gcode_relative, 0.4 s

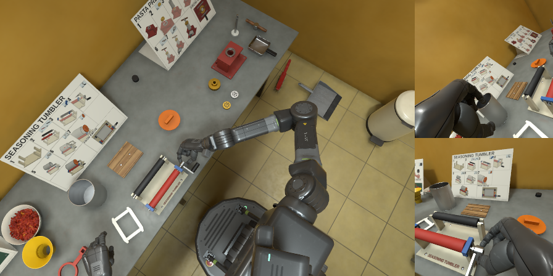R 437 -127 95, -1 66 -75, 100 2 0, 4, tips 15 33 124, 16 59 124, 6 45 63, -10 43 56, -22 42 51. L 451 254 241, 38 -26 -89, -73 50 -46, 25, tips 15 -19 124, 15 -75 125, 6 -44 74, -10 -40 66, -21 -39 60. Base. Camera 213 5 1225, 17 -23 -96, -82 -58 -1

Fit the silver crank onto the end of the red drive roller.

T1 G91 G1 X-0.7 Y6.2 Z-2.8 A0.0 B0.0 C0.0 S0.0
T2 G91 G1 X-0.5 Y-0.8 Z0.5 A0.0 B0.0 C0.0 S25.3
